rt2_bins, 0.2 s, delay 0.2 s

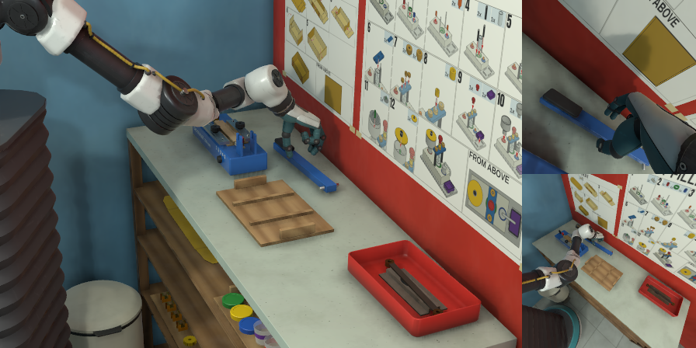R 427 -667 49, 0 0 -100, 51 -86 0, 46, tips 15 17 125, 24 77 125, 6 77 125, -10 40 66, -22 39 59. Base. Camera -1464 -777 859, 90 10 -42, 11 -99 0

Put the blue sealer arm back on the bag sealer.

0 128 128 120 128 128 128 133 128 128 128 128 128 128 128 128 128 128 128 128 128 128 128 128 128 128
